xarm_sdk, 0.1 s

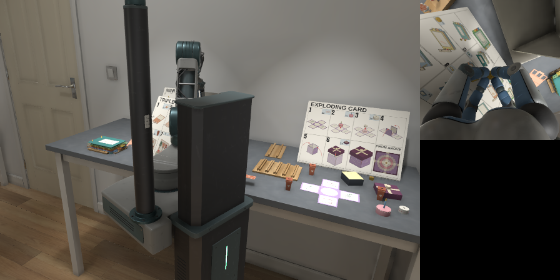R 416 -444 199, -1 0 -100, 87 49 0, 12, tips 0 -15 158, 16 0 157, 0 17 158, -15 0 157. Base. Camera -679 553 557, 66 -68 -33, -71 -70 3
arm.set_servo_cartesian([415.6, -443.5, 198.6, -179.8, -0.3, 119.2])
arm.set_gripper_position(66)
arm.move_thumb(0.0, -14.7, 157.5)
arm.move_index(16.3, 0.0, 156.7)
arm.move_middle(0.0, 16.7, 157.7)
arm.move_ring(-15.4, 0.0, 157.3)
base.move(0.0, 0.0, 0.0)

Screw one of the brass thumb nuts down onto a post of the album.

arm.set_servo_cartesian([481.3, -421.9, 193.6, -180.1, 0.0, 140.2])
arm.set_gripper_position(1)
arm.move_thumb(0.0, -9.7, 155.4)
arm.move_index(10.3, 0.0, 153.8)
arm.move_middle(0.0, 8.3, 153.7)
arm.move_ring(-8.2, 0.0, 154.1)
